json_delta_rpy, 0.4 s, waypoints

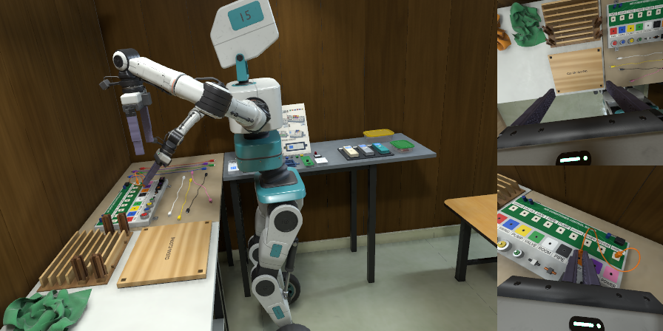R 588 -142 866, 66 24 -72, 34 -94 0, 11. L 410 379 1189, 0 0 -100, 0 -100 0, 128. Base. Camera 100 1493 1481, -1 -94 -34, -99 5 -10

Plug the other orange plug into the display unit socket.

{"right": {"position": {"x": -0.4, "y": -0.2, "z": -4.7}, "rotation": {"roll": -0.2, "pitch": -0.1, "yaw": 0.0}, "grip": 0.05}, "left": {"position": {"x": -0.1, "y": 0.0, "z": 0.0}}, "base": {"forward": -0.1, "left": 0.1, "turn_left": 0.0}}
